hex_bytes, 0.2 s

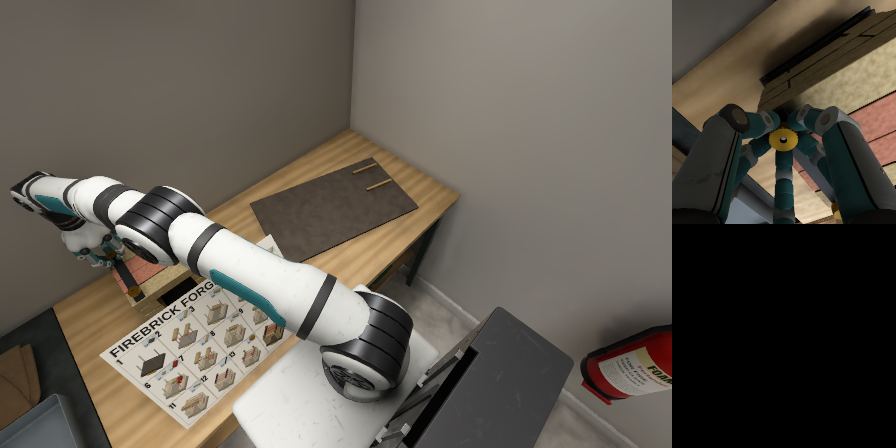R -622 721 441, 0 100 0, 74 0 -67, 24, tips 0 -20 147, 19 -7 147, 11 15 147, -12 16 147, -19 -6 147. Base. Camera 899, 0 79 61, 100 0 0

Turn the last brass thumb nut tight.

8007FD7FC7FE801CC7F6F8008727B67638387937A277C79685878079689D82C791800800800
